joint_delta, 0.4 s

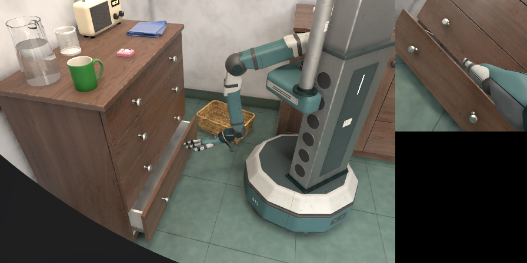R joints -58 99 92 -71 0, 300 417 260, 20 33 -92, 49 78 38, 28, tips 55 104 74, 26 140 101, 4 153 102. Torso joints 373. Camera -738 991 1325, 70 -37 -61, -48 -88 -2

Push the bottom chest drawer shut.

R501493509498499499t500500501i500503496m500500500 T457
